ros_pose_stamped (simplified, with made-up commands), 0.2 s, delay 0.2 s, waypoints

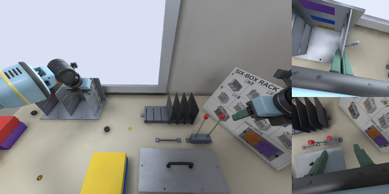R 389 -344 269, 36 0 -93, 0 -100 0, 66. L 626 313 171, 43 0 -90, -2 -100 0, 3. Base. Head 0 44. Camera 154 0 592, 72 0 -69, 0 -100 0
right_pose: {position: {x: 0.3894, y: -0.3445, z: 0.2690}, orientation: {x: 0.983, y: -0.001, z: 0.186, w: 0.000}}
right_gripper: {position: 0.0662}
left_pose: {position: {x: 0.6257, y: 0.3129, z: 0.1706}, orientation: {x: 0.975, y: -0.009, z: 0.221, w: 0.000}}
left_gripper: {position: 0.0027}
base: {forward: 0.0000, left: 0.0000, turn_left: 0.000}
head: {pan: -0.001, tilt: 0.768}

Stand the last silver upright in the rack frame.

right_pose: {position: {x: 0.3897, y: -0.3439, z: 0.2685}, orientation: {x: 0.983, y: 0.002, z: 0.185, w: 0.000}}
left_pose: {position: {x: 0.6297, y: 0.3109, z: 0.1706}, orientation: {x: 0.974, y: -0.012, z: 0.225, w: 0.002}}
left_gripper: {position: 0.0000}
base: {forward: -0.0006, left: -0.0001, turn_left: 0.000}
head: {pan: -0.003, tilt: 0.768}
